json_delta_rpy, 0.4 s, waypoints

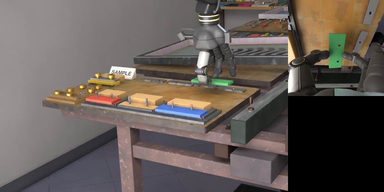R 811 54 51, 4 4 -100, 70 71 6, 36, tips 0 -31 158, 30 109 169, 0 29 160, -30 100 173. Base. Camera 295 -1281 431, 21 94 -28, 97 -24 -6

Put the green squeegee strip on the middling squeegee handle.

{"arm": {"position": {"x": -81.2, "y": -12.9, "z": 5.7}, "rotation": {"roll": 0.0, "pitch": 0.0, "yaw": -0.8}, "grip": 0.14, "thumb": {"thumb_x": 0.0, "thumb_y": 2.9, "thumb_z": -1.0}, "index": {"index_x": 0.0, "index_y": -9.2, "index_z": 5.0}, "middle": {"middle_x": 0.0, "middle_y": -5.1, "middle_z": -2.1}, "ring": {"ring_x": 0.0, "ring_y": 0.1, "ring_z": -0.1}}, "base": {"forward": 0.1, "left": 0.0, "turn_left": 0.0}}
